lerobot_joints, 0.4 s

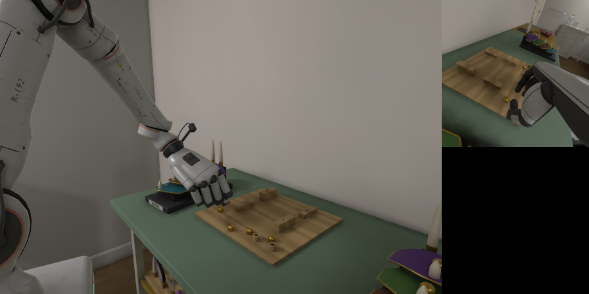R joints -49 22 112 -70 76 135, 524 270 43, 32 6 -94, 31 -95 4, 10, tips 24 44 155, 25 90 156, 9 61 105, -14 57 93, -30 55 85. Torso joints 450. Camera 227 -386 379, 42 88 -22, 90 -44 -1
{"j1.pos": -49.2, "j2.pos": 21.9, "j3.pos": 112.0, "j4.pos": -69.8, "j5.pos": 76.0, "j6.pos": 135.1, "grip.pos": 8, "thumb_x.pos": 24.2, "thumb_y.pos": 43.8, "thumb_z.pos": 154.8, "index_x.pos": 24.8, "index_y.pos": 89.6, "index_z.pos": 156.2, "middle_x.pos": 9.0, "middle_y.pos": 61.4, "middle_z.pos": 104.9, "ring_x.pos": -13.8, "ring_y.pos": 57.4, "ring_z.pos": 93.2, "little_x.pos": -30.4, "little_y.pos": 55.2, "little_z.pos": 84.7, "t1.pos": 450.1}

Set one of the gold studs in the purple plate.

{"j1.pos": -48.5, "j2.pos": 25.0, "j3.pos": 109.6, "j4.pos": -70.3, "j5.pos": 75.5, "j6.pos": 135.2, "grip.pos": 8, "thumb_x.pos": 24.3, "thumb_y.pos": 43.9, "thumb_z.pos": 154.8, "index_x.pos": 24.8, "index_y.pos": 89.3, "index_z.pos": 156.1, "middle_x.pos": 8.8, "middle_y.pos": 62.0, "middle_z.pos": 104.9, "ring_x.pos": -13.8, "ring_y.pos": 57.4, "ring_z.pos": 92.8, "little_x.pos": -29.7, "little_y.pos": 55.3, "little_z.pos": 84.1, "t1.pos": 450.1}
